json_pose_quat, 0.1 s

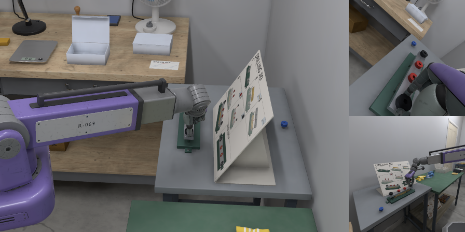R 613 243 905, -2 0 -100, 30 95 -1, 5, tips 15 29 121, 15 67 122, 7 32 75, -8 29 68, -16 30 59. Base. Camera 188 -968 1844, 24 79 -57, 96 -29 1
{"arm": {"position": [0.613, 0.243, 0.905], "rotation": [0.008, -0.153, -0.988, 0.003], "gripper": 0.005, "thumb": [0.015, 0.029, 0.121], "index": [0.015, 0.067, 0.122], "middle": [0.007, 0.032, 0.075], "ring": [-0.008, 0.029, 0.068], "little": [-0.016, 0.030, 0.059]}, "base": [0.000, 0.000, 0.000]}

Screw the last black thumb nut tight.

{"arm": {"position": [0.612, 0.244, 0.905], "rotation": [0.003, -0.396, -0.918, 0.001], "gripper": 0.000, "thumb": [0.017, 0.045, 0.116], "index": [0.017, 0.052, 0.119], "middle": [0.007, 0.032, 0.072], "ring": [-0.008, 0.028, 0.065], "little": [-0.016, 0.031, 0.059]}}
